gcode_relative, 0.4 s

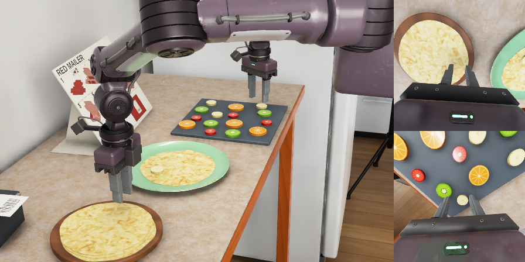R 431 -422 56, 0 0 -100, 87 -50 0, 47. L 531 249 62, 0 0 -100, -3 -100 0, 29. Base. Camera -18 1105 644, 36 -84 -41, -92 -38 -3

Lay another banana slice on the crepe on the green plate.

T1 G91 G1 X-4.0 Y-18.4 Z-7.3 A0.3 B-0.1 C0.3 S47.2
T2 G91 G1 X0.2 Y0.0 Z-0.1
